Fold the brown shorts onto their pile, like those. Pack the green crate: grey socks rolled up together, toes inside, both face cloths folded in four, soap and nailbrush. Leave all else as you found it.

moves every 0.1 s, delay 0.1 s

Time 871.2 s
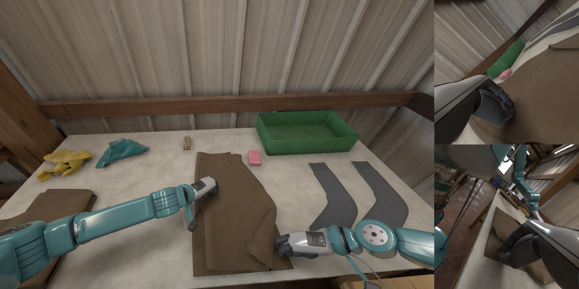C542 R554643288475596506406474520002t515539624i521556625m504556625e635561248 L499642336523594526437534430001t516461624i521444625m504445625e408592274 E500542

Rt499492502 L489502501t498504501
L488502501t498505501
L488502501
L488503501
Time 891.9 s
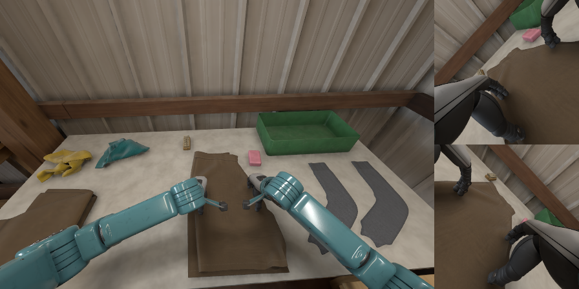C542 R536639331500600499490501600076t515501625i521592625m504592625e591607258 L490640329500600500501500400076t515499624i521408625m504408625e423600274 E500542

R498505500 L499503500
hold
R500500500
hold
hold
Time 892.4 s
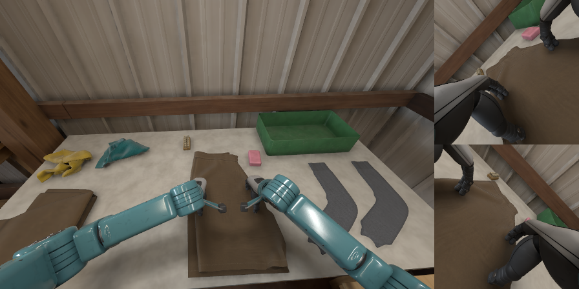C542 R536641331500600499490501599076t515501625i521592625m504592625e591607258 L490641329500600500501500400076t515499624i521408625m504408625e423600274 E500542

R500501500 L500501500
R500502500 L500502500
R500503500 L500503500
R500503500 L501503500
R500503500 L501503500
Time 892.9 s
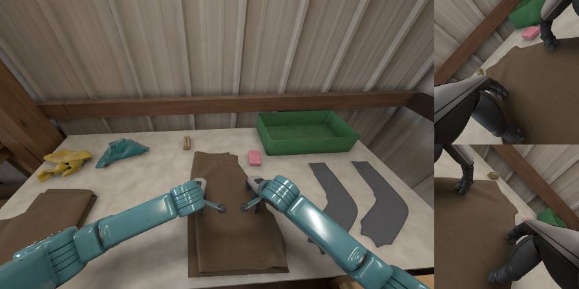C542 R536642331500600499490501599076t515501625i521592625m504592625e591607257 L490642329500600500501500400076t515499624i521408625m504408625e423600274 E500542

R500503500 L500503500
R500503500 L500503500
R500503500 L500503500
R500503500 L500503500500501500500
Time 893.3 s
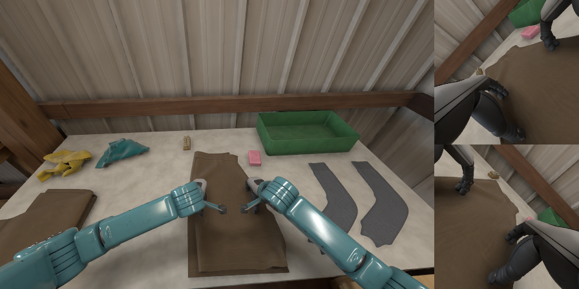C542 R536643331500600499490501599076t515501625i521592625m504592625e590608257 L490643329500600500501500400076t515499624i521408625m504408625e423600273 E500542

L500504500
Rm500501500 L500503499500500500500t500499500
Ri501501500 L500503499m500499500
hold
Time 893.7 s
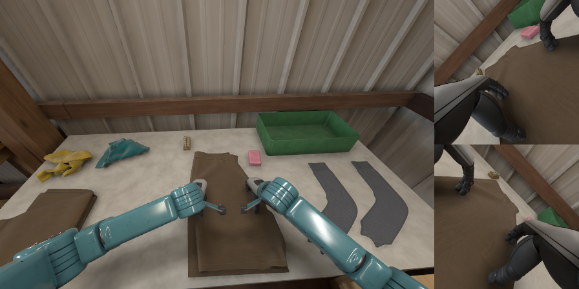C542 R536643331500600500490500599076t515501625i521592625m504592625e590608257 L490643329500600501500501400076t515499624i521408625m504408625e423601273 E500542

R500502500
hold
Rt500502499i500498500m500498500 Lt500497500i500502500m500502500
Rt500506500i500496500 Lt500490500i500506500m500503500
Rt501518500i500488500m500493500 Lt501480500i500513500m500507500
R500503500t501526499i499482500m500489500 Lt501475499i500516500m500510500
Rt501520499i499486500 Lt501482499m500509500
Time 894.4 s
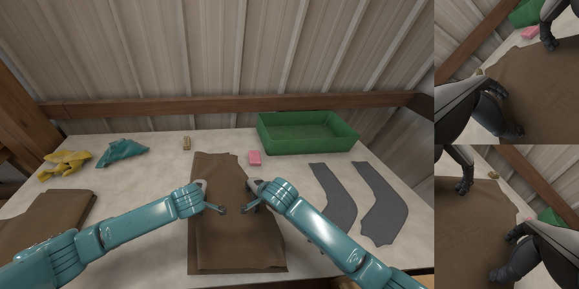C542 R536643331500600500490500599067t515507624i521588625m504590625e590608257 L490643329500600501500501400065t515492624i521413625m504410625e423601273 E500542

Rt501511498i500490499m500492499 L499504500t501490499i500508500m500509500
Rt500504499i500493499m500493500 Li500506499m500507500
Rt500497500i500498500m500498500 Lt500502500i500501500m500503500
Rt499489502i500506501m500504501 Lt499510500i500494500m500497500
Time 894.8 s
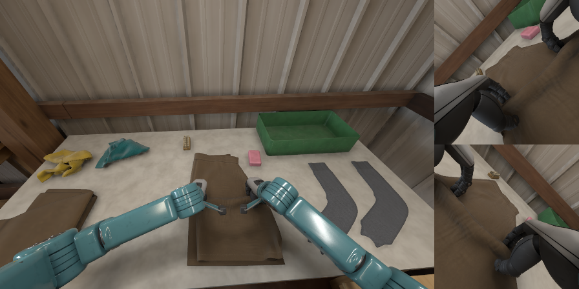C542 R535643331500600500490500599036t516525623i521574625m504577625e590608257 L490643329500600501500501400038t516476624i521425625m504422625e423600273 E500542

Rt499484501i500511500m500508500 Lt499515501i500490501m500493501
Rt500485500i501511500m500508500 Lt499515501i500490500m500493501
R501503500t500488500i501510500m500506501 L499503500t500512501i500491500m500494501
Rt500491500 Lt500509500i500493500m500496500
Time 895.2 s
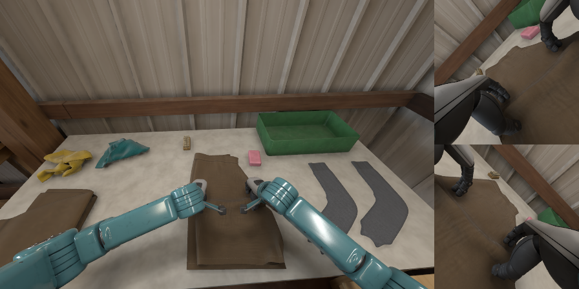C542 R535643331500600500490500599059t515510624i521583625m504585625e590608257 L490643329500600501500501400058t515490625i521417626m504416625e423601273 E500542

Ri500505500m500502501 Lm500496500
Rt500501500i500499500m500498500 Lt501500500i500501500m500501500
Rt501513500i500493500m500497500 Lt501493500i500504500
Rt502527497i500484499m500492499 Lt501477498i500513499m500508499
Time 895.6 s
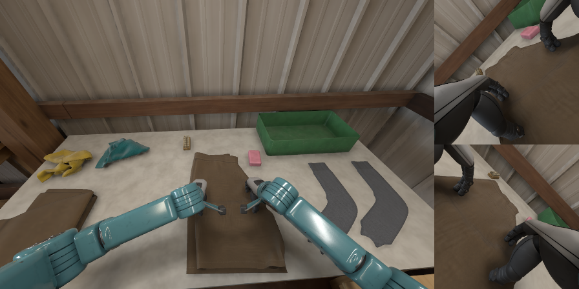C542 R536643331500600500490500599065t515506624i521586625m504586625e590608257 L490643329500600501500501400066t515495625i521413626m504414625e423600273 E500542

Rt503539492i499476497m500487498 Lt502464494i500522497m500512498
Ri499479496m500487498 Lt503462490i499525495m500516497
Rt501514496i500486497m500489499 Lt502477493i500518496m500514498
Rt499499502i500495500m500493500 L500502499t500495499i500508499m500510500
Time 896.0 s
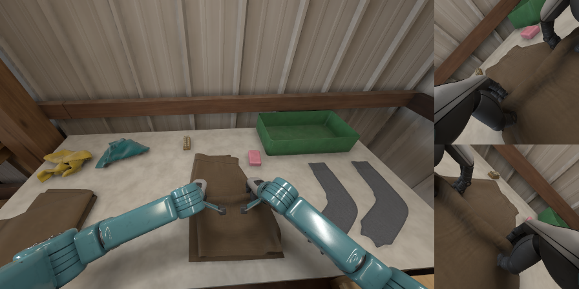C542 R536643331500600500490500599012t517541619i520565623m504572623e590608257 L490643329500600500500500400013t517459619i520435623m504428623e423601273 E500542

Rt498494503i500499501m500497501 L500503499t499506503i500503500m500505501
R500503500t498494503i500500501m500498501 Lt499507503i500501501m500503501
Rt499495502m500498501 Lt499506503
Rt499495502i500501501 Lt499505502i500499501m500502501
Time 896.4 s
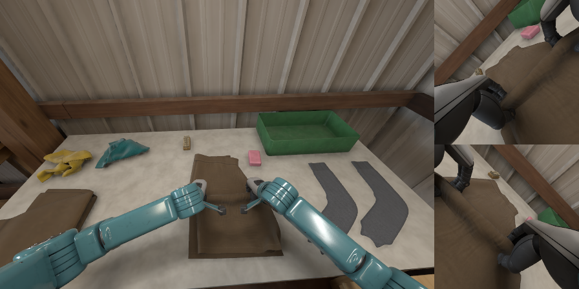C542 R535643331500600500490500599015t516535622i521563624m504568624e590608257 L490643329500600501500501400014t516465621i521436624m504434624e423601273 E500542

Lt499504502i500499501
Rt500496501i500502501 L500504499t500504501m500501501
Rt500493501i501505501m500502500 Lt500507501i500495501m500497501
Rt500487501i501511501m500508500 L500504499t500513501i500489501m500491501
Rt500484501i500514501m500511501 Lt500516501i500486501m500487501
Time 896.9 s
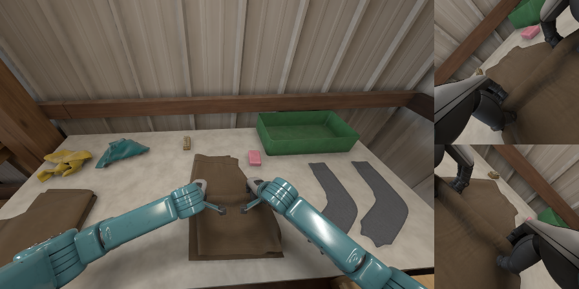C542 R535643331500600500490500599021t516530623i521565624m504568625e590608257 L490643329500600501500501400021t515470623i521435624m504434625e423601273 E500542

Rt500485501i500514501m500510501 Lt500514501i500487501m500488501
Rt499488501i500511501m500508501 L499503500t500512501i501490501m500490501
Rt499491500i500509500 Lt500509500i501492500m500493500
R501503500t500493500 Lt500506500i501494500m500495500
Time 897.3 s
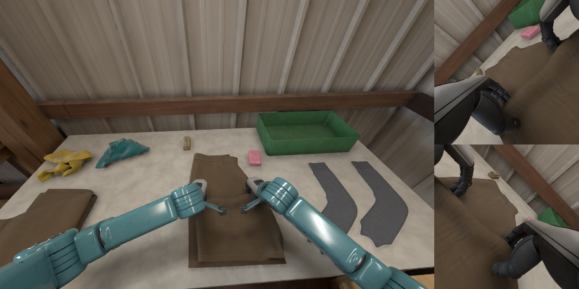C542 R535643331500600500490500599049t515515624i521578625m504580625e590608257 L490643329500600501500501400049t515485624i521422626m504421625e423601273 E500542

Rt500500501i500501500m500498500 Lt500499500i500501500m500501500
Rt501509500i500496500m500498500 Lt501489500i500506500m500503500
Rt501523497i500487499m500494499 Lt502476496i500514498m500507499
Rt503534491i500479496m500490497 Lt503464491i499521496m500511498
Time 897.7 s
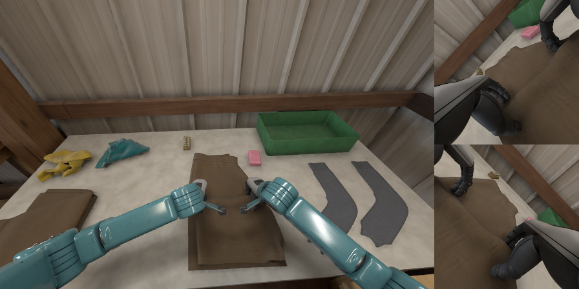C542 R535643331500600500490500599048t515516625i521579625m504579625e590608257 L490643329500600501500501400046t515483624i521423625m504421625e423601273 E500542

Rt503535488i500476494m500487497 Lt503467490i499521495m500512498
Rt502520493i500484496 Lt501484495i500514497m500509499
Rt500504500i500494499m500495500 Lt500498500i500507499m500505500
R500502500t500498502i500497500m500499501 L500503499t499503502i500504500m500502501
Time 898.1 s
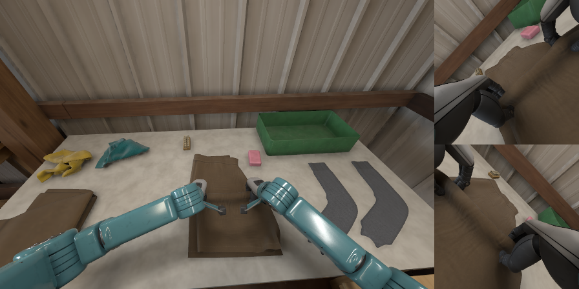C542 R536643331500600500490500599008t517542619i521563623m504567622e590608257 L490643329500600501500501400008t517457619i521436623m504433623e423601273 E500542

Rt499496503i500498501m500500502 Lt499505503i500502500
R500503500t499496502i500499501 Lt499505502i500501500m500501501
Rt499496502i500500501 Lt499504502i500500501
Rt499496502m500500501 Lt499504502m500500501
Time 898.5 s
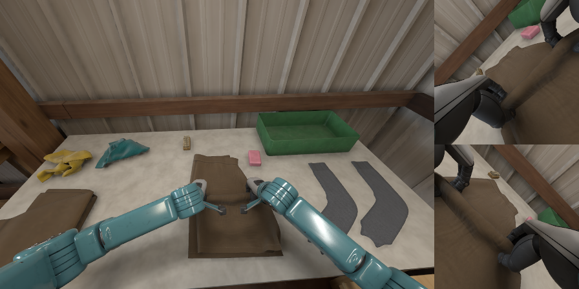C542 R536643331500600500490500599012t516537622i521562624m504566624e590608257 L490643329500600501500501400014t516464622i521436624m504434624e423601273 E500542

Ri500501501 L500504499i500499501
Rt500494501i500503501m500502501 Lt499505501i500497501m500498501
Rt500490501i500507501m500505501 L500504499t500509501i500494501m500496501
R501503499t500487501i500509501m500506501 Lt500512501i501492501m500494501
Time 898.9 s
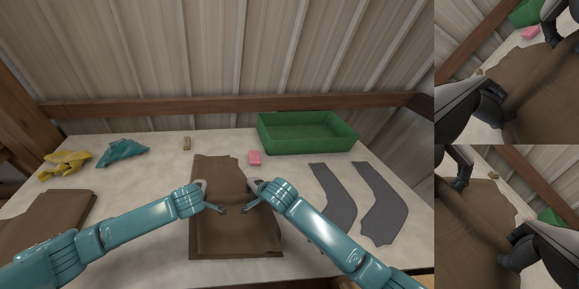C542 R535643331500600500490500599018t516532623i521564625m504567625e590608257 L490643329500600501500501400019t515468624i520435625m504433625e423601273 E500542

Rt499488501i500509501m500506501 L499503500t500511501i501492501
Rt499490501i500508501m500505501 Lt500510500i501493500m500495500
Rt500492500i500507500m500504500 Lt500508500i500494500
Rt500494500 Li500495500m500497500
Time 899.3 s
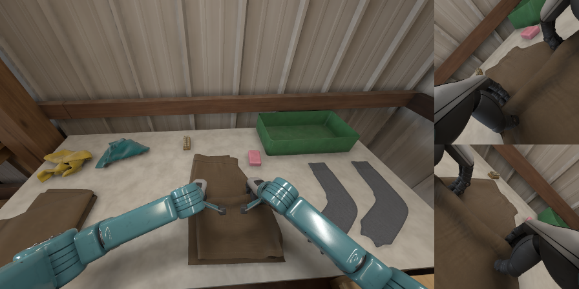C542 R536643331500600500490500599036t515521624i521571625m504573625e590608257 L490643329500600501500501400036t515479624i521429625m504428625e423601273 E500542

Rt500500501i501500500m500499500 L500503500t500500501i500500501m500501501
R500503500t501510499i500495500m500497500 Lt501489499i500506499m500502500
Rt502523495i500486497m500493498 Lt502475494i499515496m500507498
Rt503534488i499479494m500489497 Lt503464487i499522493m500511496
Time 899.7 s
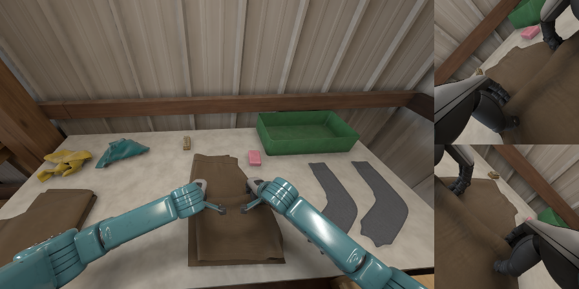C542 R536643331500600500490500599024t516529623i521567624m504570624e590608257 L490643329500600500500500400023t516470623i521434624m504431624e423601273 E500542

Rt503529489i499481494m500490497 Lt503473489m500510497
Rt502516494i499488497m500493499 L500503499t502485494i500512496m500506499
Rt501509497i500491498m500496500 Lt501491497i500509498m500503500
R501503500t500504499i500494499m500498501 Lt500496500i500506500m500502501
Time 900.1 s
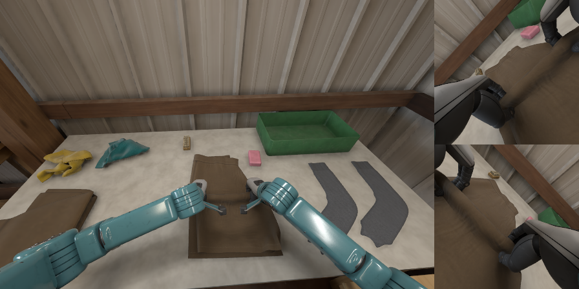C542 R535643331500600500490500599007t516540621i520561624m504563623e590608257 L490643329500600501500501400007t517460620i520439623m504437623e423601273 E500542

Rt500502500i500496499 Lt500499501i500504500m500501501
R501503500t500500501i500498500m500499501 Lt500501501i500502500m500501501
Rt500499501
Rt500497501i500500501m500501500 Lt499502501i500500501m500500501
Rt499495502i500501501m500501501 Lt499507502i501497501m500499501
Rt499494502i501503501 Lt499507502i501497501m500499501
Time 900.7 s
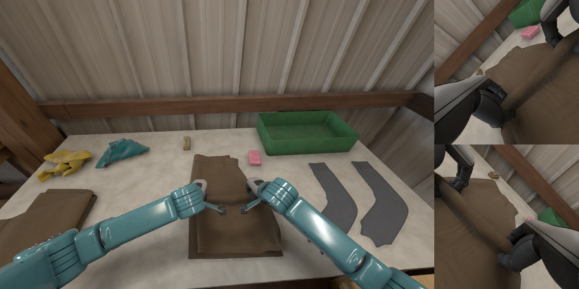C542 R536643331500600500490500599011t516536623i521560624m504563624e590608257 L490643329500600501500501400011t516465623i521439624m504437624e423601273 E500542

Rt500497502i501501501m500499501 Lt499503501i501499501m500501501
Rt500503500i500499500 Lt500497499i500501500m500500501
R500503500t501513496i499492498m500496499 Lt501486496i499508498m500503499
Rt502520493i499488496m500493498 L499503500t502476491i499514495m500507497
Rt502519492i500487495m501493497 Lt503475490i499516494m500508497
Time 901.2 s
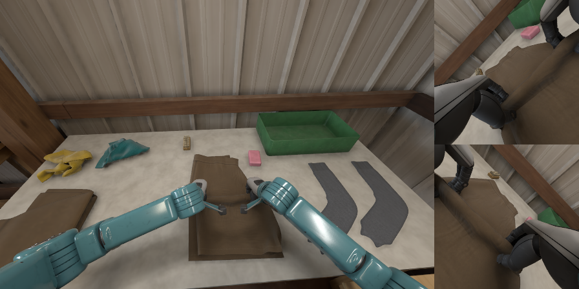C542 R535643331500600500490500599008t515537623i521559625m504561625e590608257 L490643329500600501500501400008t515463623i521441624m504439624e423601273 E500542

Rt502522491i500485495m501493497 L499503499t504471486i499519492m500509497
Rt503525488i499483493m501492496 Lt504470485i499520491m500509496
R501502500t504530485i498480491m500490496 L499504500t504469484m500509496
Rt504531484i499479490m500489495 Li503521491m501509496
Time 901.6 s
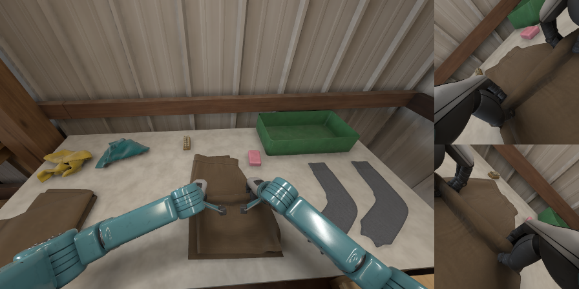C542 R535643331500600500490500599005t516539623i520558624m505560624e590608257 L490643329500600501500501400005t514461623i516442624m504442624e423601273 E500542

Lm501509496
R502503501t505531484
Lt504469484m500510496
Rt505532484 L500503500
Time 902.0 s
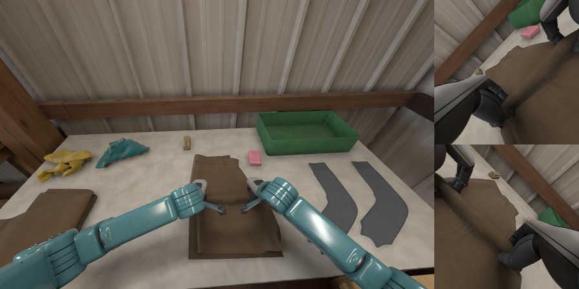C542 R535643331500600500490500599005t515539623i517558624m504559624e590608257 L490643329500600501500501400004t516461623i521442624m504442624e423601273 E500542

Ri504478491
Lt504468484i499522491
hold
Rt505532483m501489495 Lt504468483i499522490
Lt504467483m501511496
hold
Li500522490m501511495
Lt504466483
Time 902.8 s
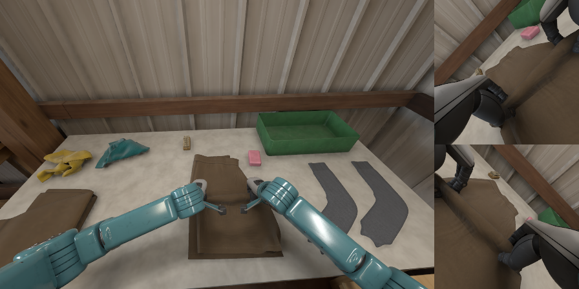C542 R535643331500600500490500599005t515539623i517558624m505558624e590608257 L490643329500600501500501400004t516462623i519442625m505443624e423601273 E500542

R501502500 L499502500
R501499500 L499500500
R501493500 L499494500i500523489
R501486501 L499486500t504466482
R501479501i503477490 L499479500
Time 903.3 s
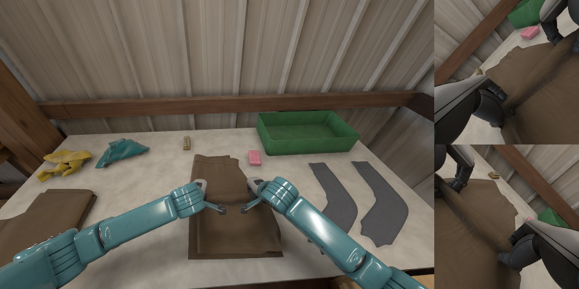C542 R535641331500600499490501599005t515539623i517558625m505558624e590607258 L490641329500600500500500400004t516461624i521442625m505442625e423600274 E500542

R501475500t505533483 L500475500
R501473500 L500473500
R500472501 L500473500
R500473500 L500473501
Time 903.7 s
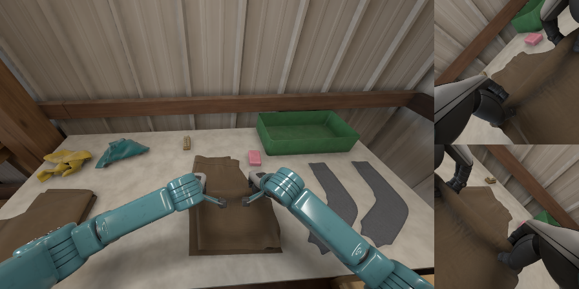C542 R536631331500600499490501599004t516539623i519558625m505558624e590606261 L490631329500600500500500400004t517461624i523442625m505442625e423598276 E500542

R500473500 L500473500e501490511
R500474500 L500474500
R500476501 L500476500
R500482500 L500482500
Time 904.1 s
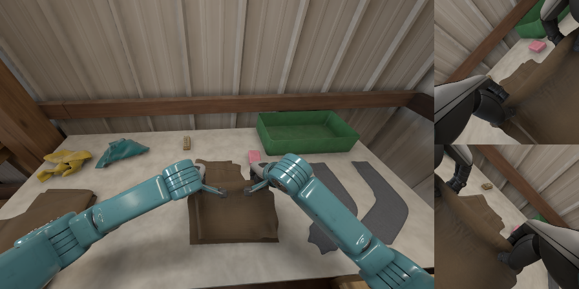C542 R536620331500600500490500599004t516539623i519558625m505558624e589603266 L489620329500600500500500400004t517461624i523442625m505442625e424594281 E500542

R500488500 L500488500
R500493500 L500493500
hold
hold
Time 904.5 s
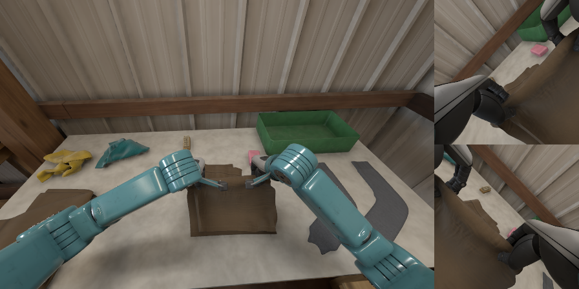C542 R536615331500600499490501599004t516539623i519558625m505558624e589602268 L490615329500600500500500400004t517461624i523442625m505442625e424593282 E500542

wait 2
R500497500501500500500 L500497500501500500500
R500493500502500500500 L500493500502500500500
R501486500504500501500 L500486500504500500500
R501480500505500501500 L500480500505500500500
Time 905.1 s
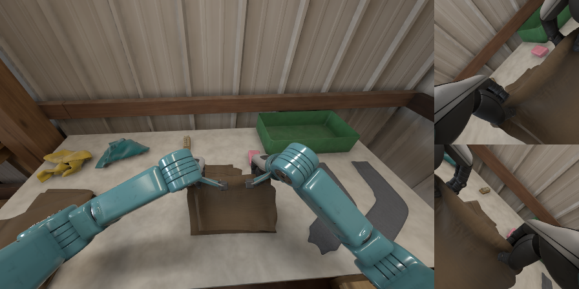C542 R536614331500600501490499599004t516539623i519558625m505558624e589602268 L490614329500600501500501400004t517461624i523442625m505442625e424593282 E500542

R500474501507500501500 L500474501506501500500
R499471501508500500500 L500470501507501500500
R500470500508501500500 L499469501508500500500
R500470500508501501500m500489495e501492511 L500469500508500500500e501488510
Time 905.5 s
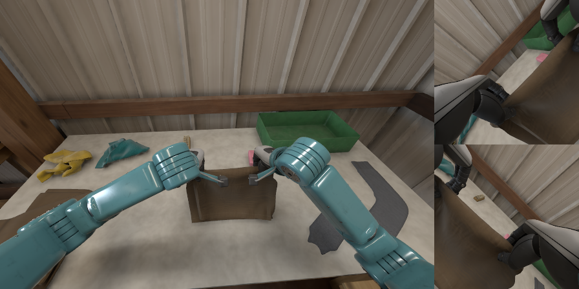C542 R536602332499599512490488599004t516539623i519558625m505558624e589600271 L490602329500599511499511401004t517461624i523442625m505442625e425589285 E500542

R500469501508500501500 L500470501508500500500e501487511
R500470503508500501500 L500470502508500500500
R500470504508500501500m499488495 L500470504509500500500
R500470505509500501500 L500470505509500500500
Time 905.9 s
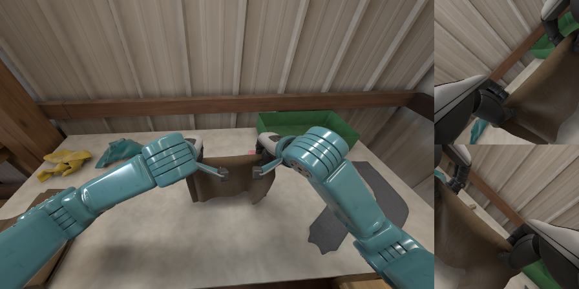C542 R536589333497597523491477597004t516539623i519558625m505559625e589596276 L489589330500597523500523403004t517461624i523442625m505442625e426584290 E500542

R500470505509500501500t504533483 L500470505509500500500m499512494
R500471505509500501500i501476489 L499471505509500500500
R499473505509500501500 L499473505509500500500
R499477504508500500500 L500477505508500500500
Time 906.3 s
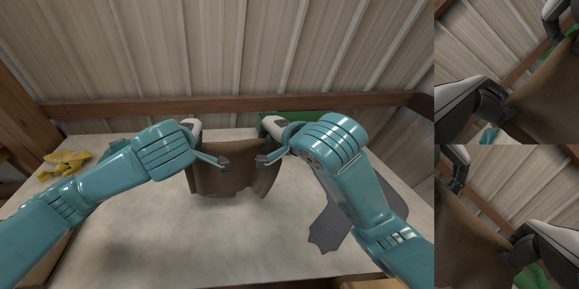C542 R536577336496593535491464593004t516539623i519558625m503558625e588592280 L489577333500593536500536407004t517461624i523442625m503442625e427579293 E500542

R500484503505500500500 L500484503505500500500
R500490502503500500500 L500490502503500500500
R500495501 L500495501502500500500
hold
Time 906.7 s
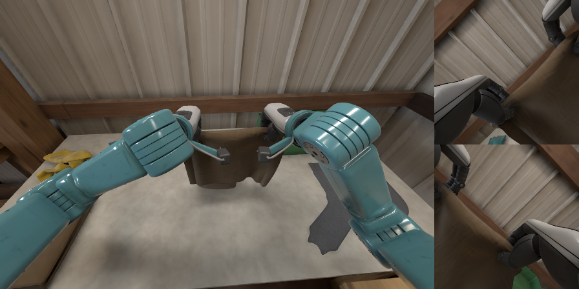C542 R535571337496591542491458590004t516539623i519558625m503558625e588590282 L489571335500591542500542409004t517461624i523442625m503442625e427577294 E500542

hold
hold
hold
hold
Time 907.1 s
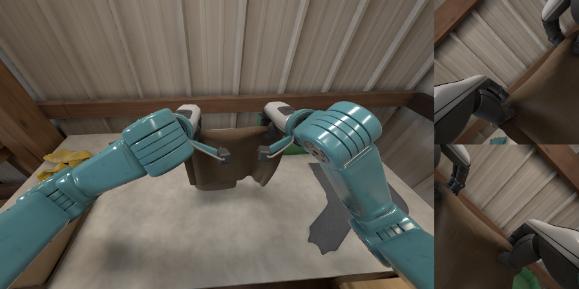C542 R535571337496591542491458590004t516539623i519558625m503558625e588590282 L489571335500591542499542409004t517461624i523442625m503442625e427577294 E500542

hold
hold
hold
hold
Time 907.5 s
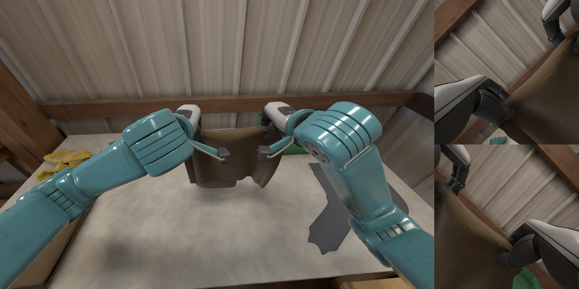C542 R535571337496591542491458590004t516539623i519558625m503558625e588591282 L489571335500591542499542409004t517461624i523442625m503442625e427577294 E500542

hold
hold
hold
hold
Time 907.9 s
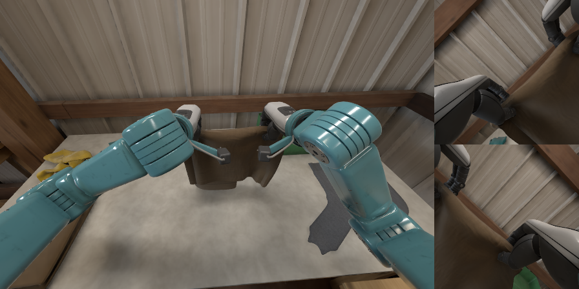C542 R535571337496591542491458590004t516539623i519558625m503558625e588591282 L489571335500591542499542409004t517461624i523442625m503442625e427577294 E500542

hold
hold
hold
hold
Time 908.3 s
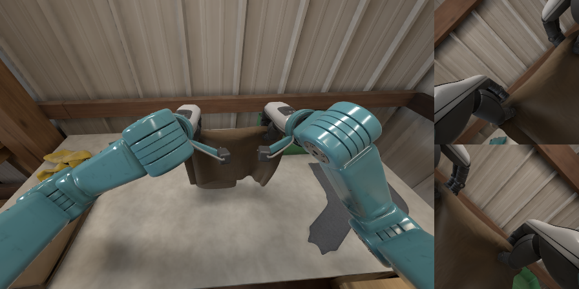C542 R535571337496591542491458590004t516539623i519558625m503558625e588591282 L489571335500591542499542409004t517461624i523442625m503442625e427577294 E500542

hold
hold
hold
hold
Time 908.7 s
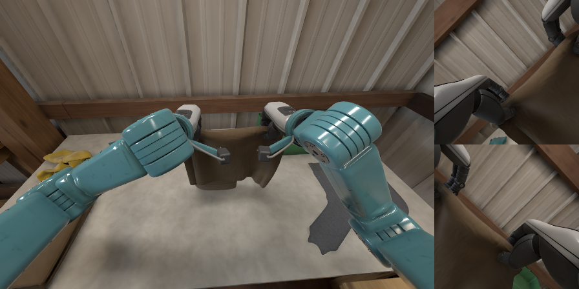C542 R535571337496591542491458590004t516539623i519558625m503558625e588591282 L489571335500591542499542409004t517461624i523442625m503442625e427577294 E500542

hold
hold
hold
hold
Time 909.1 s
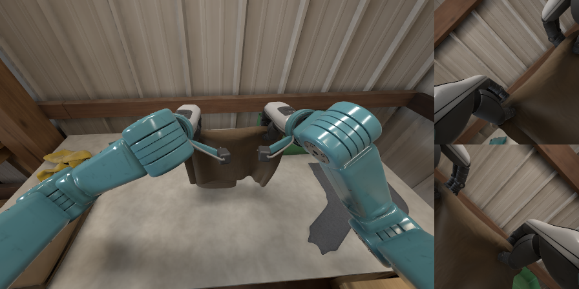C542 R535571337496591542491458590004t516539623i519558625m503558625e588591282 L489571335500591542499542409004t517461624i523442625m503442625e427577294 E500542

hold
hold
hold
hold
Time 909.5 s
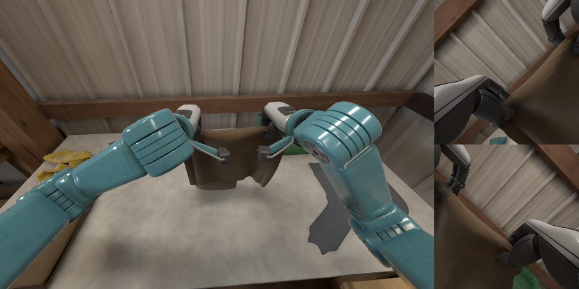C542 R535571337496591542491458590004t516539623i519558625m503558625e588591282 L489571335500591542499542409004t517461624i523442625m503442625e427577294 E500542

hold
hold
hold
hold
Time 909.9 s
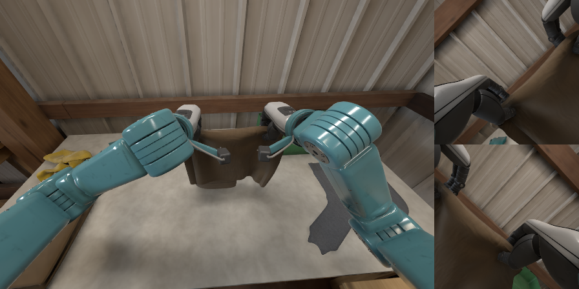C542 R535571337496591542491458590004t516539623i519558625m503558625e588591282 L489571335500591542499542409004t517461624i523442625m503442625e427577294 E500542

hold
hold
hold
hold
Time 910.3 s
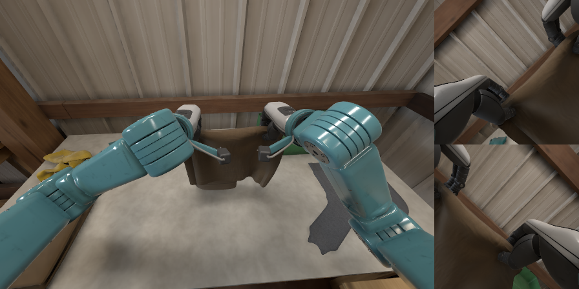C542 R535571337496591542491458590004t516539623i519558625m503558625e588591282 L489571335500591542499542409004t517461624i523442625m503442625e427577294 E500542

hold
B501501505
B501502513
L499499500 B502504523
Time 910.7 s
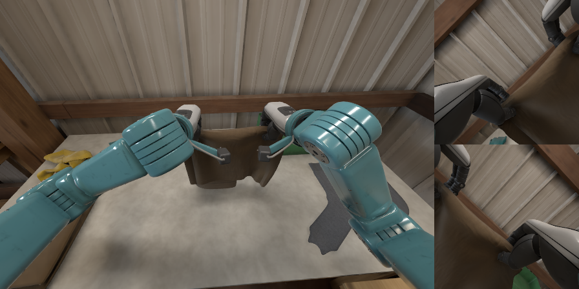C542 R535571337496591542491458590004t516539623i519558625m503558625e587591283 L489571335500591542499542409004t517461624i523442625m503442625e426577294 E500542

B503505533
B505507542
B505508549
B506509556
